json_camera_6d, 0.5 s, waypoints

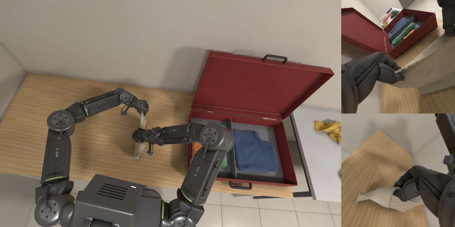R -177 148 970, -18 42 89, -91 -42 1, 0, tips 11 29 103, 17 38 104, 3 40 106, -11 39 103, -23 40 92. L -162 1 1052, -10 45 89, -99 -1 -11, 0, tips 13 -32 105, 19 -44 106, 2 -40 105, -11 -38 103, -23 -40 91. Base. Camera 1965, 12 -44 -89
{"right": {"position": [-0.177, 0.148, 0.970], "rotation": [-0.374, 0.808, -0.454, -0.909, -0.417, 0.007], "gripper": 0.000, "thumb": [0.011, 0.029, 0.103], "index": [0.017, 0.038, 0.104], "middle": [0.003, 0.040, 0.106], "ring": [-0.011, 0.039, 0.103], "little": [-0.023, 0.040, 0.092]}, "left": {"position": [-0.162, 0.001, 1.052], "rotation": [0.036, 0.894, -0.447, -0.994, -0.014, -0.108], "gripper": 0.000, "thumb": [0.013, -0.032, 0.105], "index": [0.019, -0.044, 0.106], "middle": [0.002, -0.040, 0.105], "ring": [-0.011, -0.038, 0.103], "little": [-0.023, -0.040, 0.091]}, "base": [0.000, 0.000, 0.000]}

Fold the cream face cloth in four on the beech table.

{"right": {"position": [-0.141, 0.167, 1.002], "rotation": [-0.398, 0.797, -0.453, -0.899, -0.438, 0.019], "gripper": 0.000, "thumb": [0.017, 0.057, 0.090], "index": [0.015, 0.022, 0.096], "middle": [0.004, 0.029, 0.100], "ring": [-0.010, 0.038, 0.103], "little": [-0.023, 0.041, 0.092]}, "left": {"position": [-0.125, 0.020, 1.084], "rotation": [0.035, 0.894, -0.446, -0.993, -0.021, -0.120], "gripper": 0.000, "thumb": [0.017, -0.067, 0.086], "index": [0.015, -0.022, 0.095], "middle": [0.005, -0.031, 0.101], "ring": [-0.011, -0.038, 0.103], "little": [-0.023, -0.040, 0.091]}, "base": [0.000, 0.000, 0.000]}
